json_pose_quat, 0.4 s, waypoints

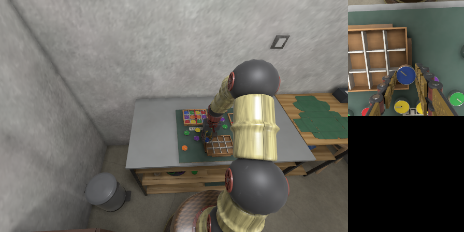R 484 -204 74, -1 1 -100, 27 96 1, 35. Base. Camera 50 164 943, 60 -20 -77, -31 -95 0
{"arm": {"position": [0.484, -0.204, 0.074], "rotation": [0.003, -0.136, -0.991, -0.005], "gripper": 0.035}, "base": [0.000, 0.000, 0.000]}

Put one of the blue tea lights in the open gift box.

{"arm": {"position": [0.498, -0.227, 0.068], "rotation": [0.001, -0.136, -0.991, -0.001], "gripper": 0.032}}
